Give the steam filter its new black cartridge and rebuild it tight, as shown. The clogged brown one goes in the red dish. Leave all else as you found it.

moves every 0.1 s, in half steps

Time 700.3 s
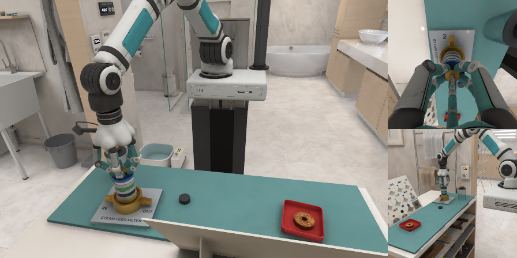C527 R446597385501600500593499538025t500479646i520493646m512517647r488517646l480493646e488480461

R501498503499600502500
R501496503499602502500
R499496502500604500500r511483489
R499496502501604498500
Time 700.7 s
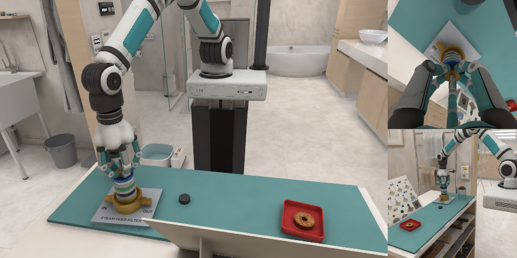C527 R446597385500600500592500460025t500480646i520493646m512517646r488517646l480493646e488480461

R499496502500602500500
R499496502500602500500
R501496503500604500500
R499496502500604500500
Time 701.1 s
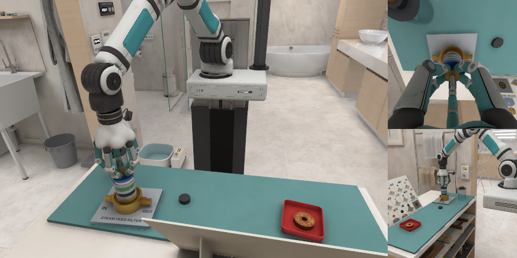C527 R446597385500600500536500407025t500480646i520493646m512517646r488517646l480493646e488480461

R499496502500604500500
R499496502500604500500
R499496502500602500500
R499496502500602500500
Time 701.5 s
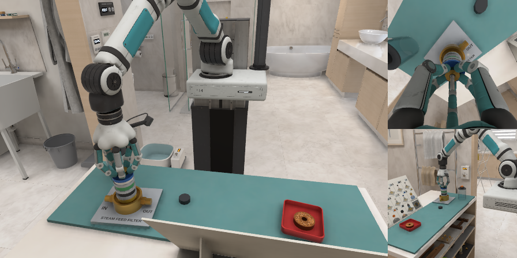C527 R446597385500600500459500409025t500480646i520493646m512517646r488517646l480493646e488480461

R499496502500604500500i483508490m488482488r510482489l519507489
R499496502500604500500
R499496502500602500500
R499496502500602500500
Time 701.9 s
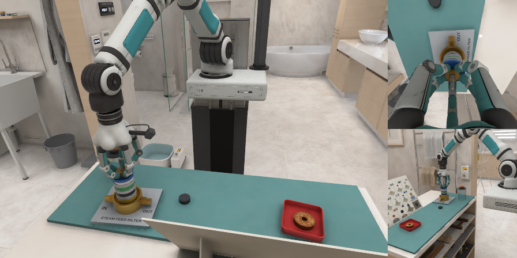C527 R446597385500600500406500466025t500479646i520493646m512516646r488517646l480493646e488480461

R499496502500604500500
R499498502500604500500
R501498503500604500500
R501496503500602500500
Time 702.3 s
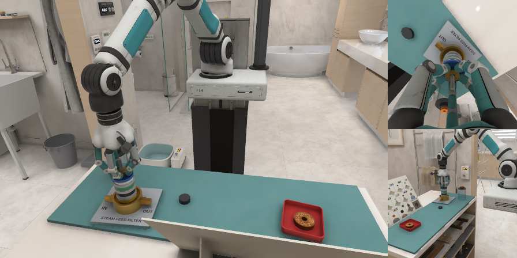C527 R446597385500600500410500543025t500480646i520493646m512517646r488517646l480493646e488480461

R499496502500602500500
R499498502500604500500
R501496503499604502500
R501496503500602500500
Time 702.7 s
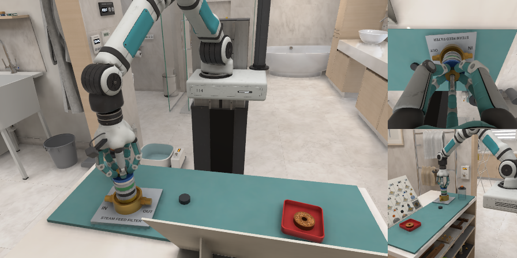C527 R446597385500600500468500595025t500480646i520493646m512517647r488517646l480493646e488480461

R501498503500602500500
R501496503500572500500
R501496503500528500500
R499496502500506500500
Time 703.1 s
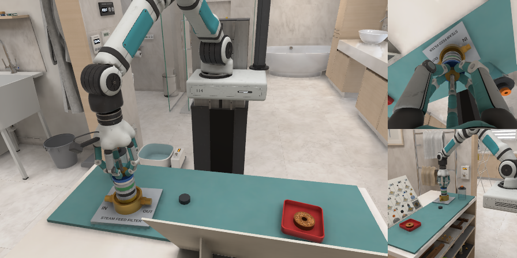C527 R446597385500600500509499600025t500479646i520493646m512517646r488517646l480493646e488481461

hold
Rt500513493i484508490m489484489r509484490l517507490
Rt500506497i493504496m495492496r504492496l508503496
R501496503500498500500t500499500i500499500m500500501r501500500l501500500
Rm501500500r500501500l499500500
R501498503500498500500i501500500m500500499
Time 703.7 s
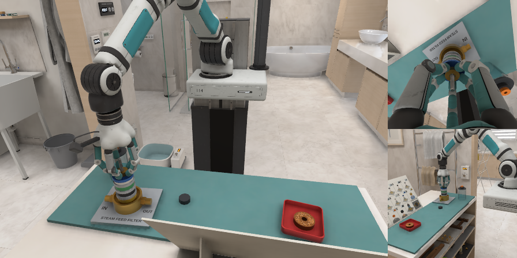C527 R446597385500600501509499600029t500478646i521492646m513518648r487518647l479492647e488480461

Rt500500499m500500499r499500499l499500499
R499498502498496499500t500499499i501500499m501501499r499501499l499500499
R499498502498466499500t500494500i505498500m504505500r496505500l495499500
R501498503500424500500i506498500m504506499l495499500
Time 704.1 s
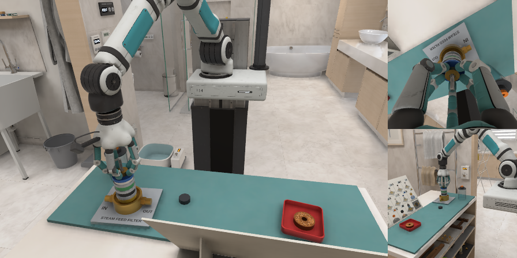C527 R446597385500600500497500600033t500476646i523492646m515520647r486520646l477492646e488480461

R501498503500402500500i504499501m503504500
R499498502500398500500m501502500
R499498502500398500500
R501498503500396500500
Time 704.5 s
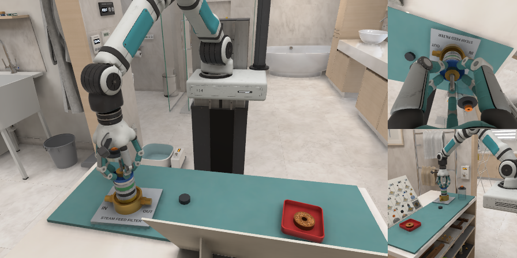C527 R446597385500600500428500570042t500471646i527491647m517523646r483524646l473491646e488480461

R501498503500396500500
R499498502500396500500
R499498502500396500500
R499498502500398500500
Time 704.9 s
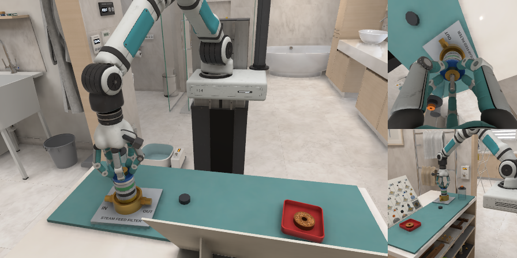C527 R446597385500600500400500496042t500471646i527491647m517524646r483524646l473491646e488480461

R499498502500398500500
R501498503500396500500
R501498503501396498500
R499498502501396498500
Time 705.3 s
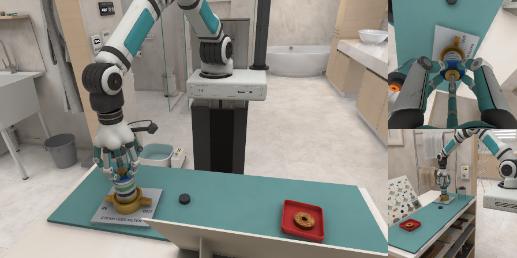C527 R446597385500600500433500426042t500471646i527491647m517524646r483524646l473491646e488480461

R499500502500396500500
R499498502500396500500
R501498503500398500500
R501498503500398500500
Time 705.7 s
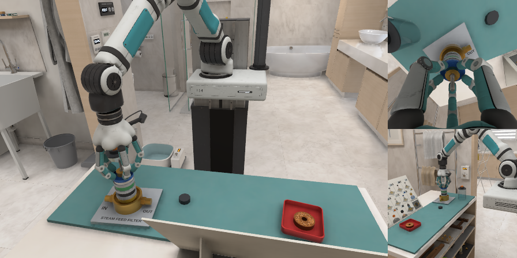C527 R446597385500600500506500400042t500471646i527491647m517524646r483524646l473491646e488480461

R499498502500396500500
R499498502500396500500
R501498503500396500500
R501498503500396500500
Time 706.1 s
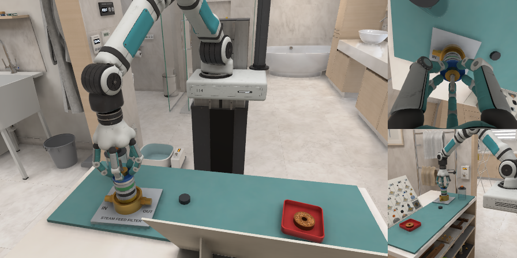C527 R446597385500600500576500435042t500471646i527491647m517524646r483524646l473491646e488480461

R499498502500398500500
R499498502500398500500
R499498502500396500500
R501498503500396500500
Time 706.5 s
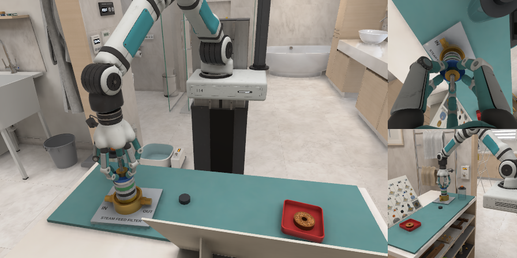C527 R445597385500600500600500509042t500471646i527491647m517524646r483524646l473491646e488480461

R501498503500396500500
R499498502498398499500
R499498502498428499500
R501498503500472500500
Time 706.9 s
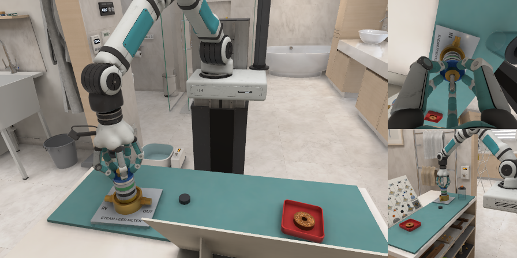C527 R445597385500600500570500571042t500471646i527491647m517524646r483524646l473491646e488480461

R501498503
R499498502500500500500
R499498502
Ri499500499
Rt500503500i495501499m498497500r502497500l503501500
R501498503500502500500t500507500i495502500m496494500r504494500l506502500
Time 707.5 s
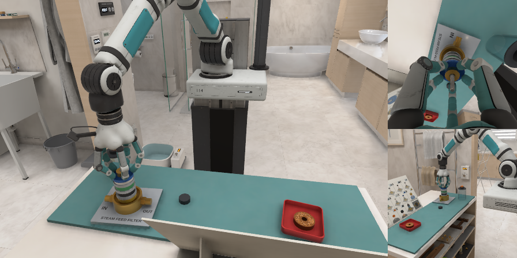C527 R446597385500600500568500573041t500472646i526491646m517523646r483523646l473491646e488480461

Rt500505500m494492500r506492500l509503500
R499498502500502500500t500504500i496502500m497496500r503496500l504501500
Rt500500501i495501500m497496500r503496500l504501500
R499498502500502500500t500505497i493502496m496495496r504494496l506502496
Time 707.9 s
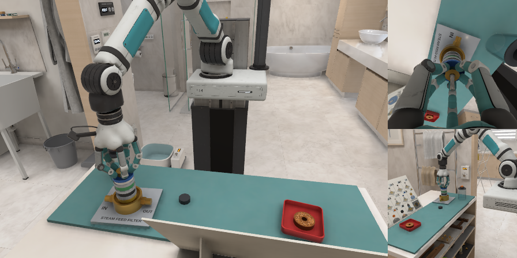C527 R446597385500600500569500572029t500477647i522493647m513518647r487518647l479493647e488480461

R499498502500504500500t500511494i486504492m491488491r509487491l514505492
R499500502500504500500t500512494i485505491m490487491r510486490l516505491
R499498502500532500500
R499496502500574500500
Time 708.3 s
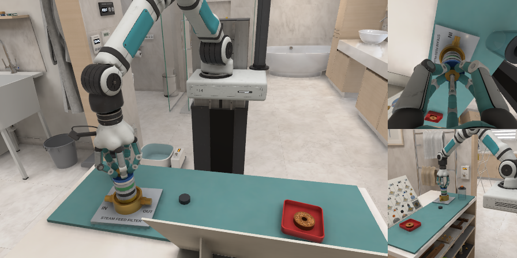C527 R446597385500600500577500563026t500478646i520494646m512517646r488517646l480494646e488481461

R499496502500598500500m490487492
R499496502499604502500t500512494i483505490m489485490r511484489l517505490
R499496502499604502500t500514492i481506488m487483488r512482487l520506488
R499496502500604500500t500515492i479506488m486482487r513481487l521506488
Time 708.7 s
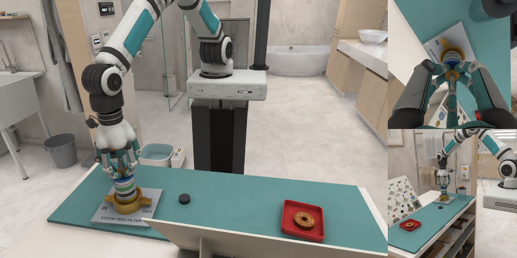C527 R446597385500600500600500491026t500479646i520494646m512516646r488517646l480494645e488480461

R499496502500604500500
R499496502500604500500m486483487
R499496502500604500500
R501496504500604500500
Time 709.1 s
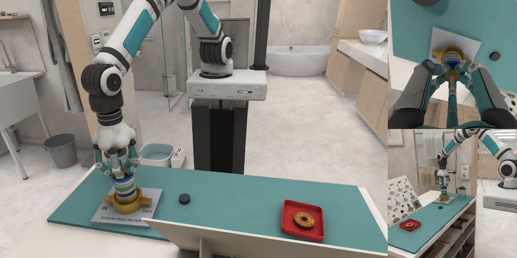C527 R446597385500600500563500422025t500479646i520494646m512516646r488517646l481494646e488481461

R501496504500602500500
R501498503500602500500
R501496503500604500500
R501496503500604500500
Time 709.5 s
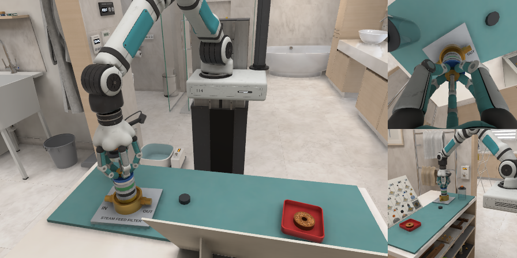C527 R446597385500600500488500401025t500479646i520494646m512516646r488517646l480494646e488480461

R501498503500604500500
R501496503500604500500
R501496503500604500500
R501496503499604502500
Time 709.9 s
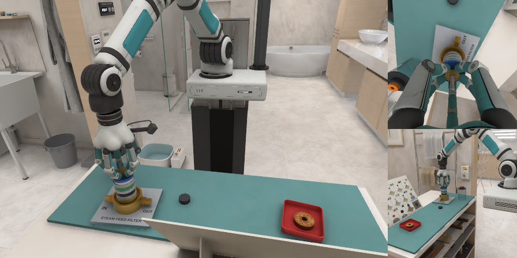C527 R445597385500600500421500439025t500479646i520494646m512516646r488517646l480494646e488481461

R501496503499604502500
R501496503500604500500
R501496503500604500500t500514492i481506489m486484488r512481487l520506488
R499496502498602499500t500510495i487505493m489489492r507486492l514503492
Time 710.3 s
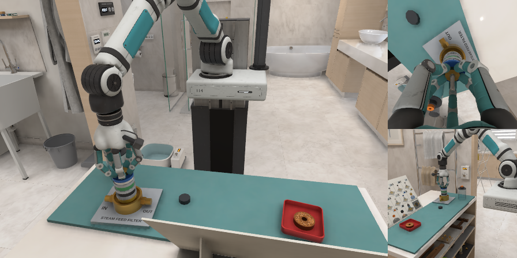C527 R446597385500600501401500515026t500479646i519492646m514515646r490518646l480496646e488481461

R501496503498596499500t500511494i486508492m486489491r507484491l517501491
R501496503500586500500t500513493i485511490m483489489r506480489l520498489
R501496503500570500500t500515492i483514488m480488487r506478487l523496487
R501496503500554500500i484516488m478489487r505477487l524495487
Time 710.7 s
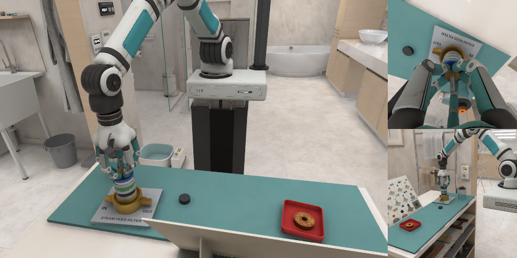C527 R446598385500600500426500567025t500479645i518489645m516513645r492519646l479499645e488480461

R501496503500540500500i484517488m477490487r504477487l524493488
R500496500500528500500i485519488r503477488l524491488
R500496500500516500500i485521488r502476488l524489488
hold
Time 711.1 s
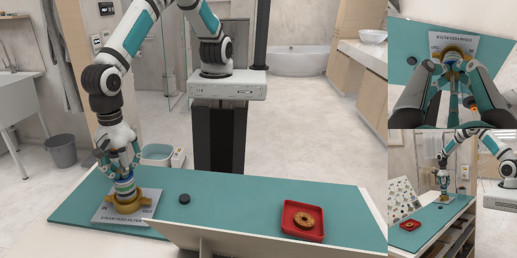C527 R446598386500600500445500584025t500479646i518488645m514515645r492518645l480499645e488481461

Ri486523488r501476488l525487488
hold
Rt500514493i485519488m484486488r504478488l523491488
Rt500506497i493506496m492494496r501489496l510500495
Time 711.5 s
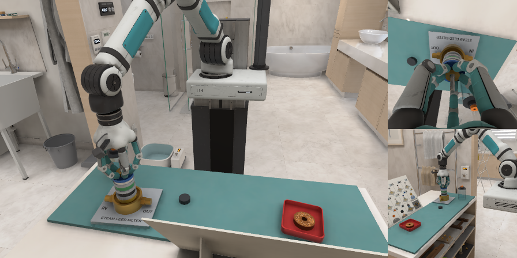C527 R446597385500600500445500583025t500480645i518490645m513516646r491519646l486484644e488481461

Rt500499500i500498500m501499500r501499499l494513501
R501496504500502500500t500498500i501498500r501499499l493513501
Ri502499500m500500499r500499499l494511501
R501498504500500500500t500499500m500500499
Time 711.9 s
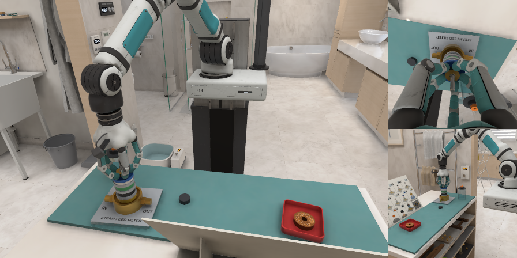C527 R446597385500600500446500584029t500477646i519487646m515517646r492521646l478495646e488481461

R499496502500498500500t500498500i502500500m500501499r498500499l498503499
R499482502t500494500i506499500m503505500r495504500l494501500
R499462502t500490500i511500500m505509500r490508500l489496500
R501442503t500488501i513500501m506511501r489509501l488493501
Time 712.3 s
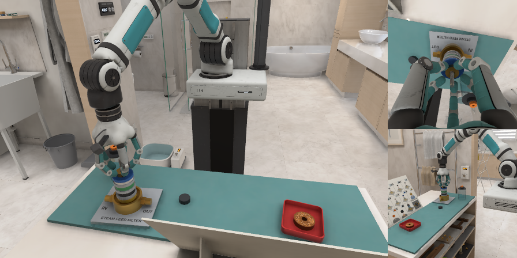C527 R445593385500600500445500583040t500471646i524487645m517521646r487524645l473496646e489479462

R501428503t500488501i514500501m507511501r490509501l488492501
R495438515500494500500t500489501i513499501m507511501r492509501l489494501
R485466535500486500500t500489500i512498500m507510500r492509500l489495500
R475490557500472500500t500489500i512497500m507510500r492509500l489495500
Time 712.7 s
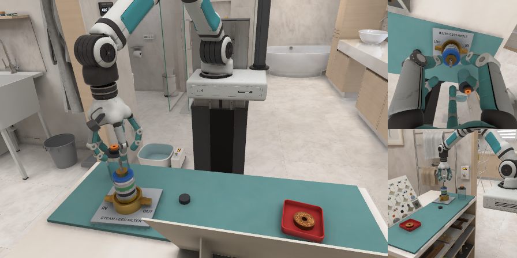C527 R444581389500600500441500580070t500456647i540487647m525534647r476535646l459488647e491474468

R466504577500456500500t500492500i509497500m505508500r494507500l492496500
R462514588500448500500l495498500
R462522590500446500500
R463530587502446501500i501500500
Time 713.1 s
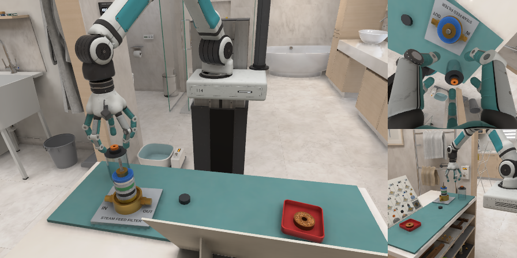C527 R436584407500600500415500553087t500449647i549484647m530542647r470541646l451484647e489469477

R465536581502448501500
R472534567500460500500
R481526546500476500500
R489514526
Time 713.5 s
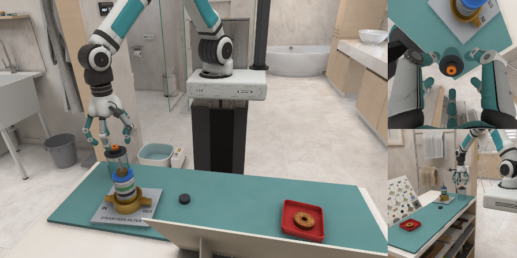C527 R429592421500600500403500525087t500448647i549484646m530542647r470542646l451484647e486468481

hold
hold
R503516503
R502538505
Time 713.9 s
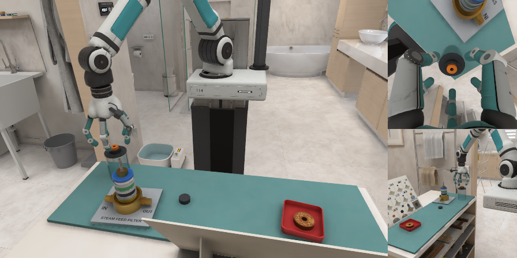C527 R429594422500600500403500525087t500448647i549484646m530542647r470542646l451484647e485469480

R501552503
R499554502
R501544503
R501528503
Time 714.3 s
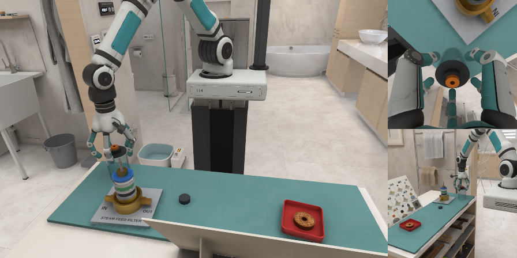C527 R429606422500600500403500525087t500448647i549484646m530542647r470542646l451484647e481473476

hold
R501502503
hold
R501498503500498500500
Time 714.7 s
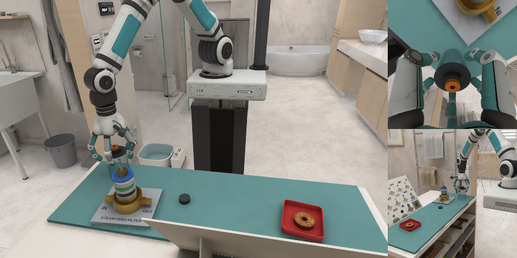C527 R429607422500600500403500525087t500448647i549484646m530542647r470542646l451484647e480474476

hold
hold
Rt500502500i498501500m499498500r501499500l502500500
Rt500506500i495502500m497496500r503496500l505501500
R500498500t500509500i492503500m495493500r505493500l508503500
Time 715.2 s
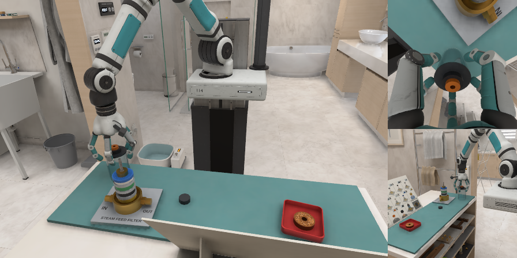C527 R429607422500600500403500524084t500451647i547485647m529541647r471541646l453484647e480474476

Rt500511500i490503500m494491500r506491500l510503500
Rt500506500i495501500m497496500r503496500l505502500
Rt500501500i495501500m497496500r500501500l505502500
Rt500505499i496501499m497495499r503496499l505502499
Rt500512496i487504496m491488495r509487496l514504496
Rt500518494i479507492m486481492r514480492l522507492
Rt500519493i477507491m485480491r515479491l524507491
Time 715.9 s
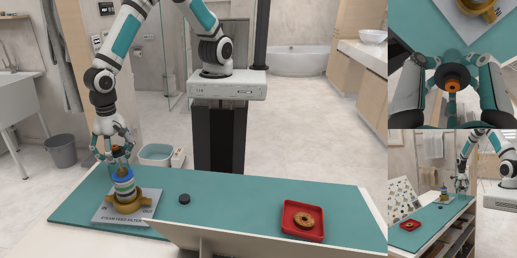C527 R429607422500600500403500524067t500459647i539488646m524534647r475534646l460487647e480474475

R501494503
R501480503
R502462501500498500500m486480491
R503436499500482500500
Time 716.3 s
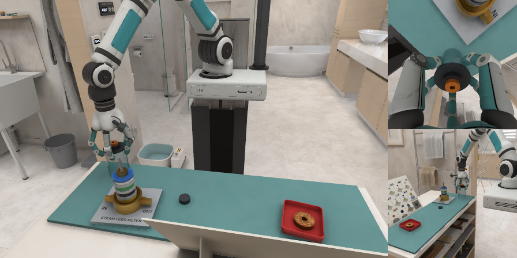C527 R429602422500600500402500521067t500459647i539488646m524534646r475534646l460487646e481472477

R503412497500462500500
R505402491500442500500
R507402486500428500500
R513404475500422500500
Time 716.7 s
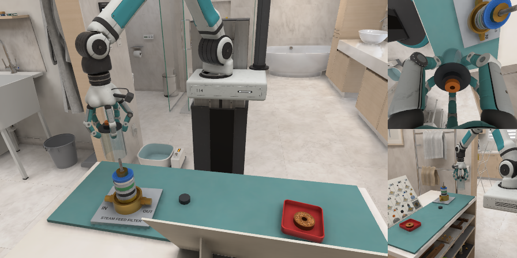C527 R430580419500600500403500474067t500459647i539488646m524534646r475534646l460487646e489466483

R516408466500422500500
R521416454501422498500
R527426442501422498500
R531442430500422500500
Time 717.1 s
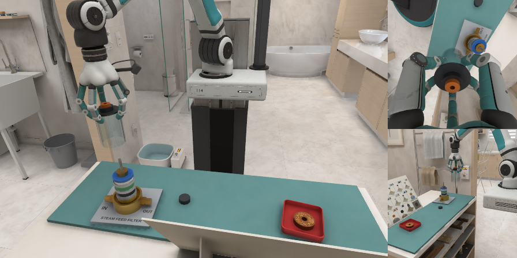C527 R436563407500600500435500424067t500459647i539488646m524534646r475534646l460487646e493464484

R536458422500422500500
R538478418500426500500
R537492420500434500500
R531502437498456499500
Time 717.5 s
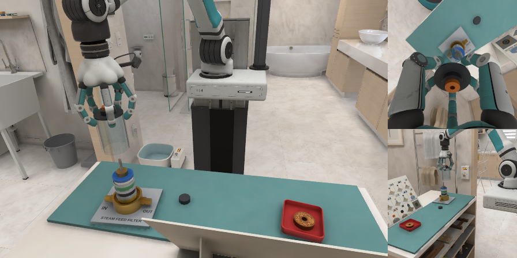C527 R444559389500600501483501401067t500459647i539488646m524534646r475534646l460487646e494468475

R521508459498478499500
R509504482
R501498496
hold
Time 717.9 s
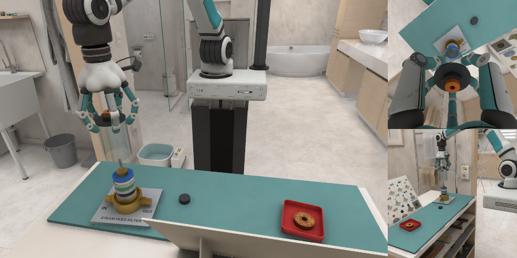C527 R446560385500600500489500401067t500459647i539488646m524534646r475534646l460487646e494470471

hold
R499520504
R499542504
R499558504
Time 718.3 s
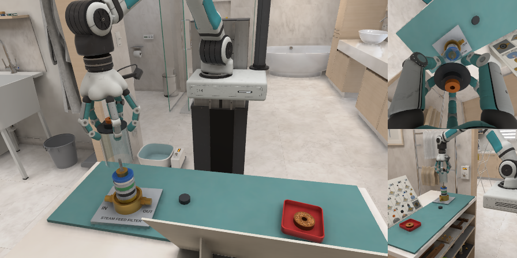C527 R446567385500600500489500401067t500459647i539488646m524534646r475534646l460487646e493471470

R499564502
R501556504
R501542503
R501548503
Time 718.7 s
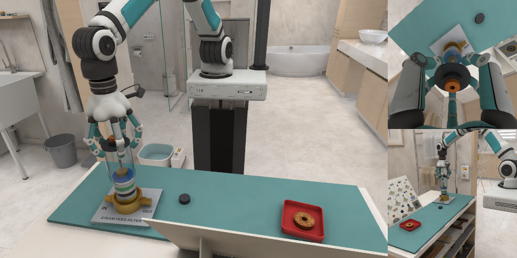C527 R446579385500600500489500401067t500459647i539488646m524534646r475534646l460487646e491474467

R501558503
R499554502
R499544502
R501534503
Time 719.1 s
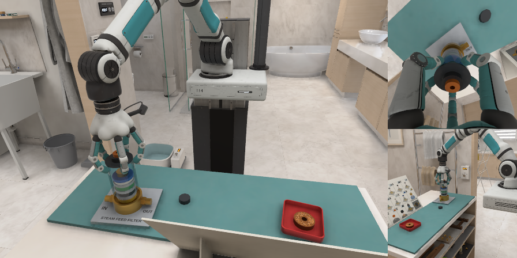C527 R446591385500600500489500401067t500459647i539488646m524534646r475534646l461487646e489478463

R501530504500502500500
R499522502500516500500
R499516502500530500500
R501510503499534502500
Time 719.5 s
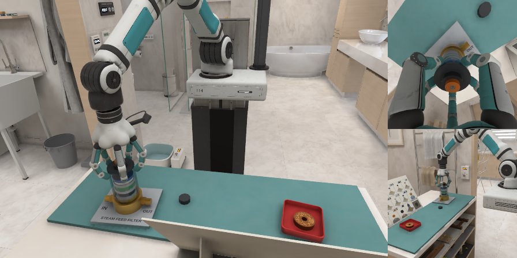C527 R446596386500600500474500404067t500459647i539488646m524534646r475534646l461487646e488480461

R501504503497536501500
R499502502498536499500
R499502502500532500500
R499502502500520500500
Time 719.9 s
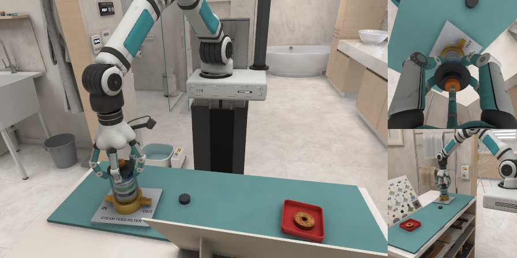C527 R446597385499600500450500413067t500459647i539488646m524534646r475534646l461487646e488480461

hold
hold
Rt500513496i483504495m489485494r510484494l517506494
R501500503500498500500t500505499i494502499m496495499r504495499l506502499
Rt500499500i501500500m501500500r500501500l500500501
